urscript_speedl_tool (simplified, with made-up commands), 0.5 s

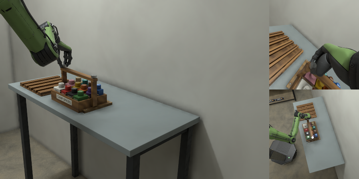R -372 376 1523, 5 100 -1, 59 -2 81, 18, tips 10 26 124, 23 58 125, 4 59 125, -10 43 56. Base. Camera 557, 1 32 95, 100 -4 0

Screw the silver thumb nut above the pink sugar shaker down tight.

speedl(in_tool([-0.003, 0.000, -0.001, 0.07, 0.21, 0.50]), a=5)
rq_move(254)
set_thumb([0.001, 0.002, 0.000])
set_index([0.000, 0.000, 0.000])
set_middle([0.000, 0.000, 0.000])
set_ring([0.000, 0.000, 0.000])
set_base([0.000, 0.000, 0.000])
